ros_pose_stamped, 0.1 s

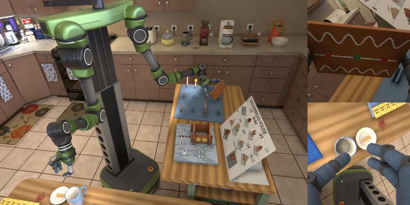R 231 -546 158, -28 -35 -89, -93 -12 34, 23, tips 0 -21 145, 12 20 147, -12 20 147. L 537 519 173, 95 -28 -12, -30 -71 -64, 126, tips 0 71 146, 12 -75 146, -12 -74 146. Base. Camera 973 -686 942, -54 61 -57, 78 63 -6
right_pose: {position: {x: 0.2309, y: -0.5464, z: 0.1581}, orientation: {x: 0.748, y: -0.622, z: 0.004, w: 0.229}}
right_gripper: {position: 0.0234}
right_thumb: {thumb_x: 0.0000, thumb_y: -0.0208, thumb_z: 0.1452}
right_index: {index_x: 0.0115, index_y: 0.0199, index_z: 0.1467}
right_middle: {middle_x: -0.0115, middle_y: 0.0196, middle_z: 0.1465}
left_pose: {position: {x: 0.5369, y: 0.5188, z: 0.1729}, orientation: {x: -0.659, y: 0.356, z: -0.649, w: 0.134}}
left_gripper: {position: 0.1261}
left_thumb: {thumb_x: 0.0000, thumb_y: 0.0707, thumb_z: 0.1459}
left_index: {index_x: 0.0115, index_y: -0.0753, index_z: 0.1456}
left_middle: {middle_x: -0.0115, middle_y: -0.0743, middle_z: 0.1462}
base: {forward: 0.0000, left: 0.0000, turn_left: 0.000}

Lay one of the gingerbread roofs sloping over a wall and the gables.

right_pose: {position: {x: 0.2309, y: -0.5465, z: 0.1580}, orientation: {x: 0.748, y: -0.623, z: 0.004, w: 0.229}}
right_gripper: {position: 0.0235}
right_thumb: {thumb_x: 0.0000, thumb_y: -0.0207, thumb_z: 0.1452}
right_index: {index_x: 0.0115, index_y: 0.0194, index_z: 0.1466}
right_middle: {middle_x: -0.0115, middle_y: 0.0192, middle_z: 0.1465}
left_pose: {position: {x: 0.5688, y: 0.4809, z: 0.1711}, orientation: {x: -0.578, y: 0.510, z: -0.624, w: 0.129}}
left_gripper: {position: 0.1135}
left_thumb: {thumb_x: 0.0000, thumb_y: 0.0586, thumb_z: 0.1493}
left_index: {index_x: 0.0115, index_y: -0.0674, index_z: 0.1484}
left_middle: {middle_x: -0.0115, middle_y: -0.0619, middle_z: 0.1502}
